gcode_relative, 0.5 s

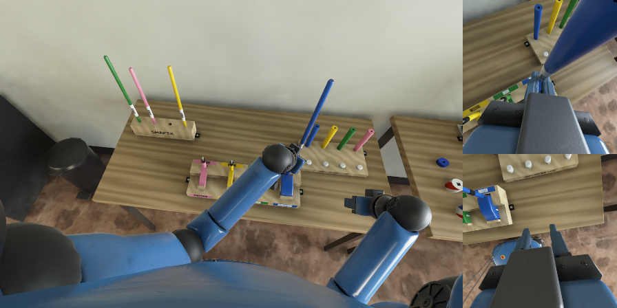R 377 -350 188, 41 0 -91, 0 -100 0, 41. L 514 -161 203, 51 -39 -76, -61 -79 0, 11. Base. Camera 98 8 872, 52 6 -85, 11 -99 0

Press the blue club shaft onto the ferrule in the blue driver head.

T2 G91 G1 X-0.5 Y0.6 Z-5.5 A0.5 B0.1 C0.0 S0.0
